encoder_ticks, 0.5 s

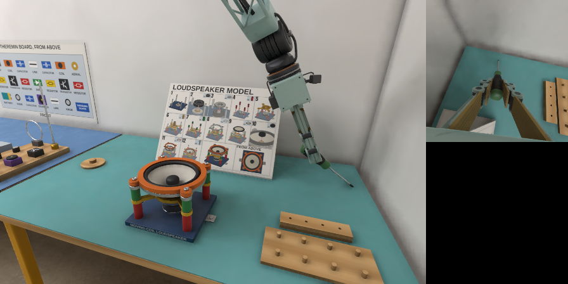R joints 34 48 80 -34 39 75, 794 -665 102, 3 -45 -89, -100 -8 0, 29. Torso joints 19. Camera 96 -565 375, 89 27 -36, 30 -95 2
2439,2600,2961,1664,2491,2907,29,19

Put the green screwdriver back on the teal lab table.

2463,2638,2910,1860,2541,2728,25,19
